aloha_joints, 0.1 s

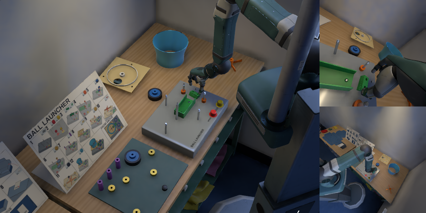R joints -19 69 115 -41 7, 489 166 947, -2 7 -100, 97 24 0, 35, tips 15 12 125, 15 81 126, 6 43 74. Torso joints 941. Base. Camera -683 785 2249, 63 -24 -74, -35 -94 0
[-0.329, 1.209, 2.000, -0.716, 0.114, 0.36, 0.015, 0.012, 0.125, 0.015, 0.081, 0.126, 0.006, 0.043, 0.074, 0.941, 0.000, 0.000, 0.000]

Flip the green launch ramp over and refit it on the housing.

[-0.332, 1.227, 1.987, -0.720, 0.117, 0.36, 0.015, 0.012, 0.124, 0.015, 0.082, 0.125, 0.006, 0.043, 0.074, 0.941, 0.000, 0.000, 0.000]
